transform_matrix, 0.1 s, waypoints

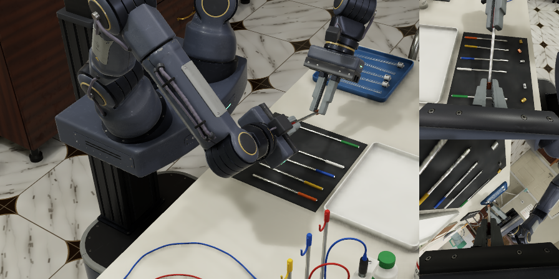R 459 -123 117, 0 94 -35, -81 20 55, 5. L 459 -6 85, 0 -63 -77, -100 -1 0, 9. Camera 938 -1023 896, -47 62 -62, 82 57 -5
right matrix: -0.587 -0.809 -0.004 0.459 -0.282 0.200 0.938 -0.123 -0.758 0.552 -0.346 0.117; gripper: 0.005
left matrix: 0.006 -1.000 0.004 0.459 -0.773 -0.007 -0.634 -0.006 0.634 0.000 -0.773 0.085; gripper: 0.009

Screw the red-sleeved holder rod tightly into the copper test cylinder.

right matrix: -0.779 -0.627 -0.008 0.459 -0.224 0.266 0.938 -0.123 -0.586 0.732 -0.348 0.117; gripper: 0.004
left matrix: 0.006 -1.000 0.004 0.459 -0.774 -0.007 -0.633 -0.006 0.633 0.001 -0.774 0.085; gripper: 0.000
